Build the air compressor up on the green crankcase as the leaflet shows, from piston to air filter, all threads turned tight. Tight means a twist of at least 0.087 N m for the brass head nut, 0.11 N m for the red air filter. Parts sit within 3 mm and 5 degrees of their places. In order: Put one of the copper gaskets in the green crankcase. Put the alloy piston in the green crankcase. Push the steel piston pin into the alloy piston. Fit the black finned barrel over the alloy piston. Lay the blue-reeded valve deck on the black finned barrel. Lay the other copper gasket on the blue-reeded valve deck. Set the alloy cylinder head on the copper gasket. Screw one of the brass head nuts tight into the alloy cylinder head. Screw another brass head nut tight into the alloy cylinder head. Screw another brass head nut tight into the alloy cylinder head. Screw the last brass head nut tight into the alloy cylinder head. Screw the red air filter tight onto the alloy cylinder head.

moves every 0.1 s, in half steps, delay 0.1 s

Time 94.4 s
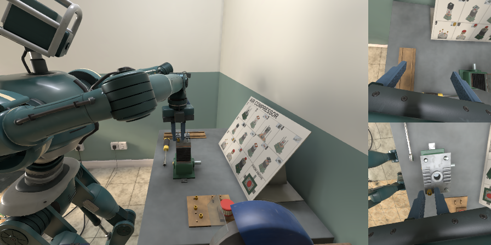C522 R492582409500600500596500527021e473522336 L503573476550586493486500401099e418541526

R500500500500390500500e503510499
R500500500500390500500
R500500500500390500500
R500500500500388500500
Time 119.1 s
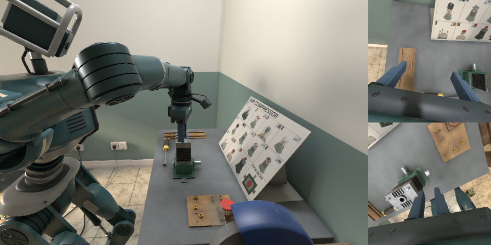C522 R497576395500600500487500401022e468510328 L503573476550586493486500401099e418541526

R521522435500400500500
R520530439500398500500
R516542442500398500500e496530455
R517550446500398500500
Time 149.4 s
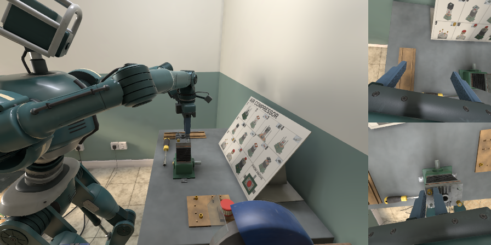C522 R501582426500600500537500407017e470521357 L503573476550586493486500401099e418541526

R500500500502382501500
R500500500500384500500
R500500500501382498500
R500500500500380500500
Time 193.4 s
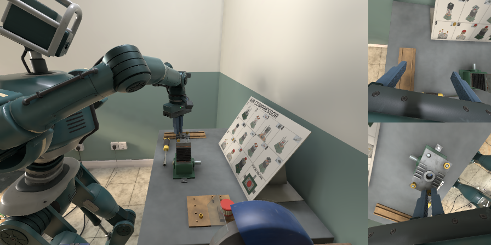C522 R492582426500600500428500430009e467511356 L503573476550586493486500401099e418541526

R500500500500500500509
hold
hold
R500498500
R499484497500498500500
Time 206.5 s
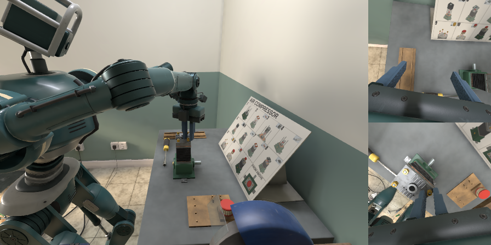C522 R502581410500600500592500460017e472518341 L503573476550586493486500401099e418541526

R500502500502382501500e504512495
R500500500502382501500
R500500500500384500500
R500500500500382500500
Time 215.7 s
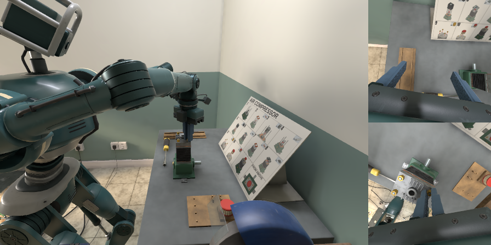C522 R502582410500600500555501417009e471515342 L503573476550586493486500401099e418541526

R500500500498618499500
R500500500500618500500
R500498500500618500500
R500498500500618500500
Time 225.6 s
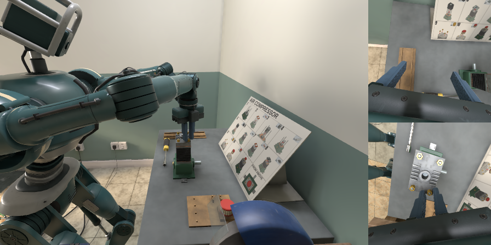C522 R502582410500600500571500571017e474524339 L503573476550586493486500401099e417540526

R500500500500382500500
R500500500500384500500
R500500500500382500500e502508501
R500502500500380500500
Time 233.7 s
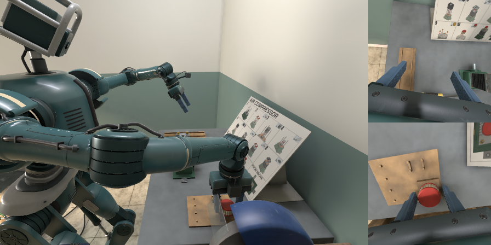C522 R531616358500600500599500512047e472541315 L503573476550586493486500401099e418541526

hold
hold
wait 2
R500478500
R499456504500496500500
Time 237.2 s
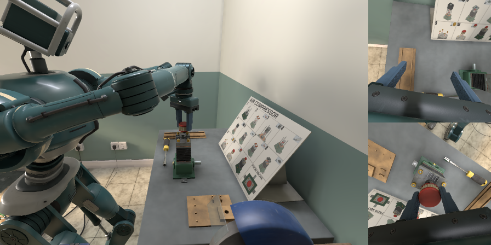C522 R498575419500600500429500571043e473522348 L503573476550586493486500401099e417540526

R494508493
R495508496
R497508497
R499510497
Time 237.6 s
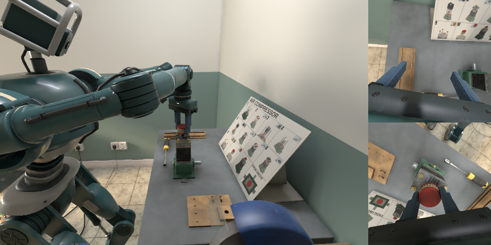C522 R496577418500600500429500571043e473523346 L503573476550586493486500401099e417540526

R500510500
R500510500
R500506500
R500500500
hold
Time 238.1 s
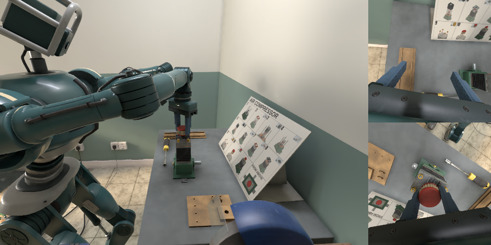C522 R496578418500600500429500571043e473524346 L503573476550586493486500401099e417540526

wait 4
R500500500500548500500
R500500500500596500500
R500500500500616500500
R500500500500618500500
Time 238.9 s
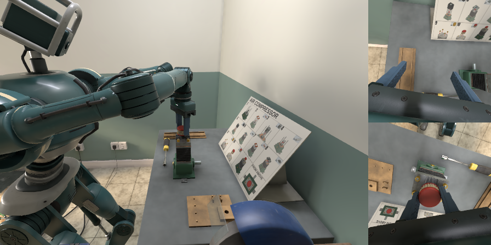C522 R496578418500600500467500594043e473522346 L503573476550586493486500401099e417540526

R500500500500618500500
R500500500500618500500e495480502
R500500500500620500500
R500500500500618500500
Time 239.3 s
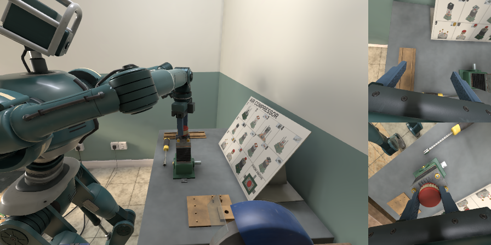C522 R496578418500600500542500591043e472520346 L503573476550586493486500401099e417540526

R500500500500618500500
R498500499500616500500e491478505
R498500499499618502500
R498500499499618502500
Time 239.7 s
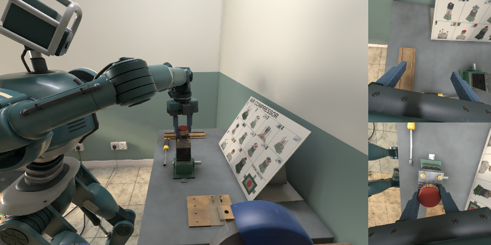C522 R496578418500600500596499527043e471516347 L503573476550586493486500401099e417540526

R498500499499618502500
R498500499499618502500
R498500499499620502500e488474508
R498500499499618502500
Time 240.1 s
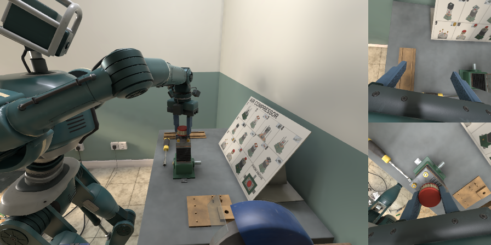C522 R497578418500600500576500435043e469511349 L503573476550586493486500401099e417540526

R498500499499618502500
R498500499500618500500
R498500499500618500500
R498500499500618500500
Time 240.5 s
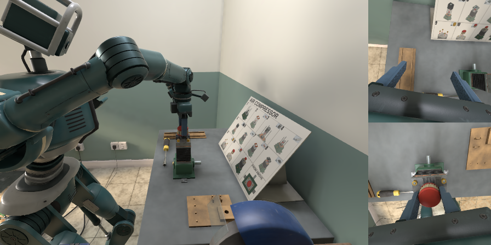C522 R497578418500600500510500400043e467507350 L503573476550586493486500401099e417540526

R498500499500618500500e480472518
R498500499499618502500
R498500499499616502500
R498500499500610500500e490488509
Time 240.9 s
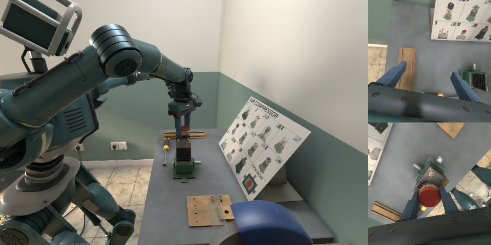C522 R497579418500600500423500436043e462501354 L503573476550586493486500401099e417540526

R498500499500570500500
R498500499499526502500
hold
hold
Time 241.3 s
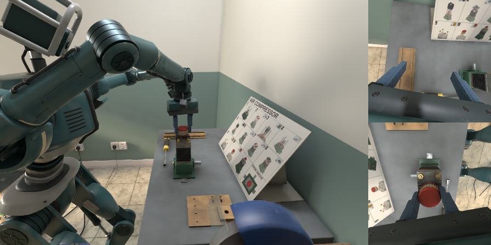C522 R497579418500600500404500474043e461500355 L503573476550586493486500401099e417540526

R498500499499500502510
R498500499500500500509
R500500500500500500500
hold
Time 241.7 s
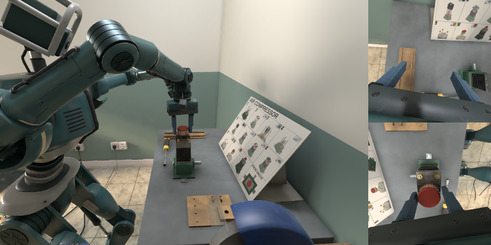C522 R496579418500600500403500474052e461500355 L503573476550586493486500401099e417540526

R502500501500492500500
R500500500500452500500
R500500500500408500500
R500500500500386500500
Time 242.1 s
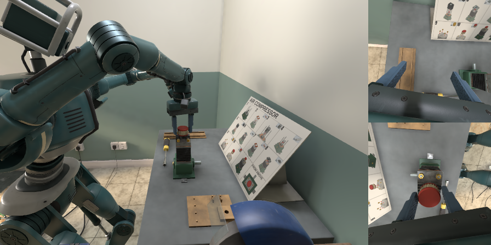C522 R496579418500600500412500452052e463502353 L503573476550586493486500401099e417540526

R500500500500382500500
R500500500500382500500
R502500501501382498500
R500500500501380498500
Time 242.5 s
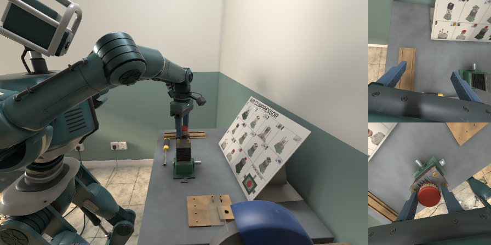C522 R496578418500600500469500405052e466506351 L503573476550586493486500401099e417540526

R500502500500382500500
R500502500500382500500
R501500498500382500500
R500500500500382500500e507516494
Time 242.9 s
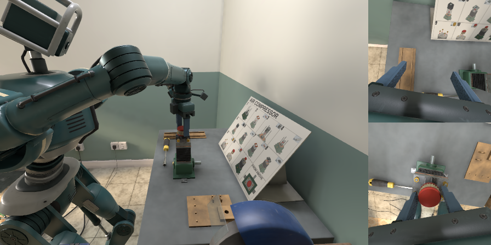C522 R496579418500600500553500415052e469512348 L503573476550586493486500401099e417540526

R500500500500382500500
R500500500500382500500
R500500500500382500500
R500500500500382500500
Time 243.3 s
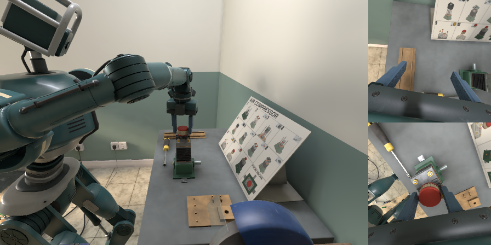C522 R496578418500600500600500497052e471517347 L503573476550586493486500401099e417540526

R500500500502382501500
R500500500502380501500
R500502500500380500500e504512500
R500502500500382500500
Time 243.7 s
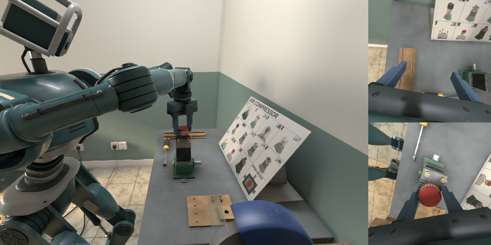C522 R496578418500600501574500567052e473521346 L503573476550586493486500401099e417540526

R500500500500382500500
R500500500500382500500
R500500500500390500488
R500500500500430500500
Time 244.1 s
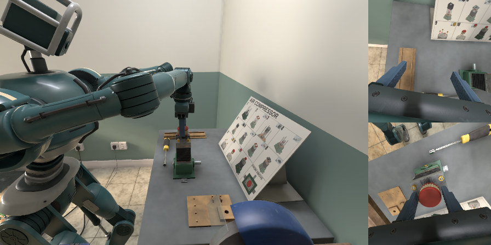C522 R496579417500600500486500599052e474524346 L503573476550586493486500401099e417540526

hold
R500500500500496500500
R500500500500508500500
R500500500500548500500
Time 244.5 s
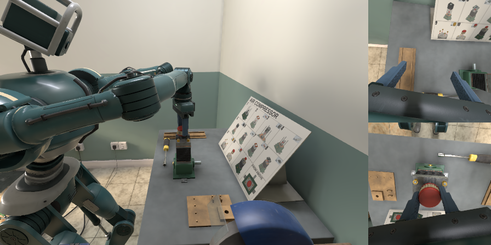C522 R496578418500600500466500594043e474525346 L503573476550586493486500401099e417540526

R500500500500592500500e496484500
R500500500500614500500
R500500500498620499500
R501500498500620500500
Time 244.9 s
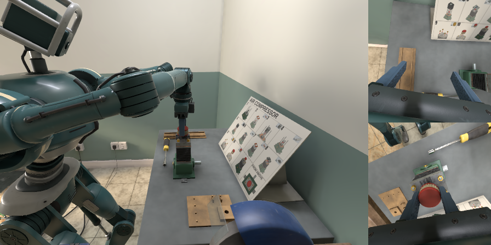C522 R496579418500600500520500598043e473522346 L503573476550586493486500401099e417540526

R501500498500618500500
R501500498499618502500
R499500497498618499500e493478506
R499500497497618501500
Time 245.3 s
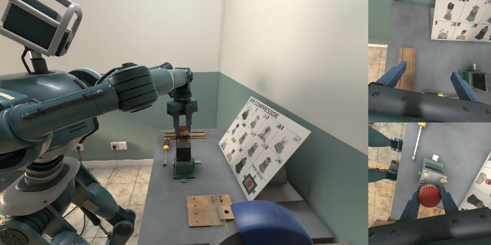C522 R496579418500600501593500537043e472518346 L503573476550586493486500401099e417540526

R499500497499618502500
R498500499500618500500
R498500499500620500500e491476507
R498500499499620502500
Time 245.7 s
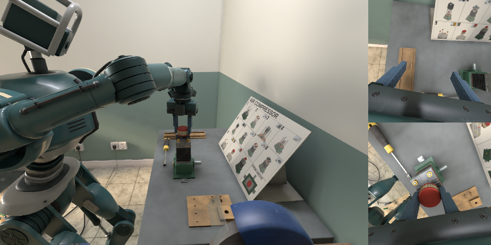C522 R497579418500600500593500463043e471515347 L503573476550586493486500401099e417540526

R498500499499618502500
R498500499499616502500
R498500499500618500500e487474510
R498500499500618500500
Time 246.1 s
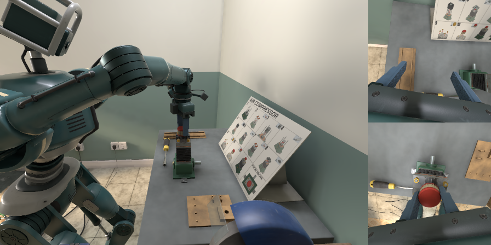C522 R497579418500600500520500402043e468509349 L503573476550586493486500401099e417540526

R498500499499618502500
R498500499499618502500
R498500499500618500500
R498500499499618502500e479472520
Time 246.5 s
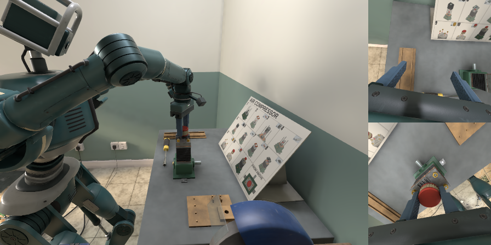C522 R497579418500600500447501415043e466506351 L503573476550586493486500401099e417540526

R498500499499610502500
R498500499498570499500
hold
hold
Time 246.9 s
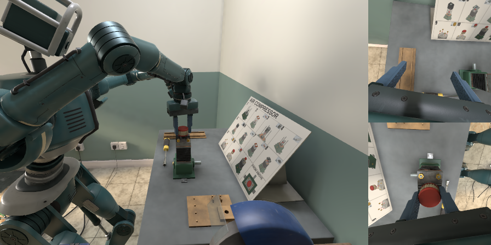C522 R497579418501600500403501474043e462501355 L503573476550586493486500401099e417540526

hold
R498500499499498502509
hold
hold
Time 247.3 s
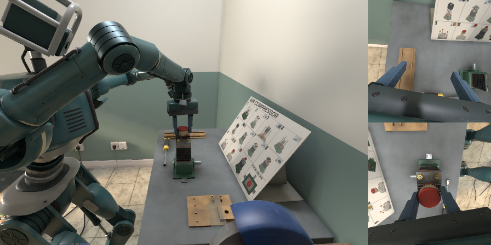C522 R496579417500600500403500474052e462501355 L503573476550586493486500401099e417540526

hold
R502500501500474500500
R502500501501428498500
R500500500501394498500
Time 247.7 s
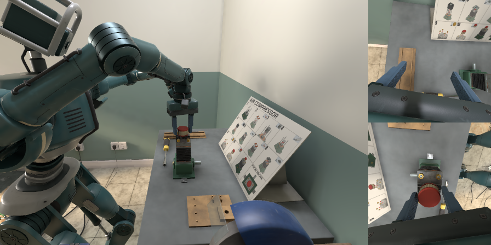C522 R496579418500600500408500461052e463501354 L503573476550586493486500401099e417540526

R500500500500382500500
R500500500500382500500
R500500500500382500500
R500500500500384500500
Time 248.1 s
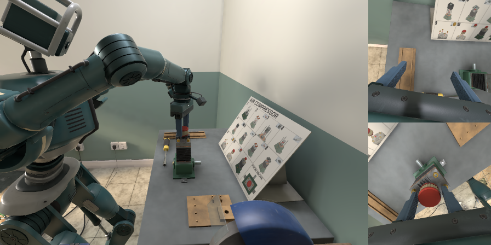C522 R496579418500600500470500405052e466506351 L503573476550586493486500401099e417540526

R500500500500382500500
R500500500500382500500
R500500500500382500500
R500500500502382501500e507516492
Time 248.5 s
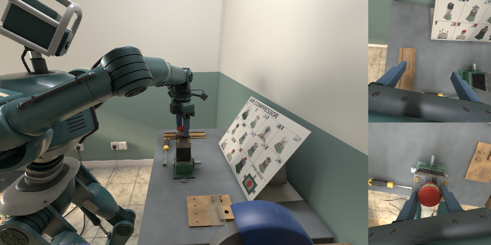C522 R496579418500600500553500415052e469512348 L503573476550586493486500401099e417540526

R500502500502382501500
R500500500500382500500
R501500498501382498500
R500500500501382498500
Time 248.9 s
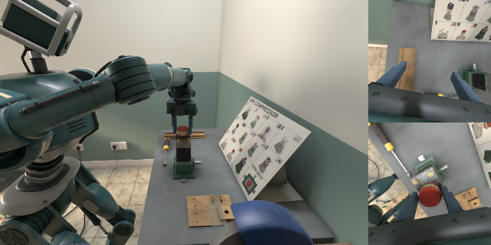C522 R496579418500600500599500487052e471516347 L503573476550586493486500401099e417540526

R500502500500382500500
R499500502500382500500
R500500500500384500500e503512497
R500500500500382500500
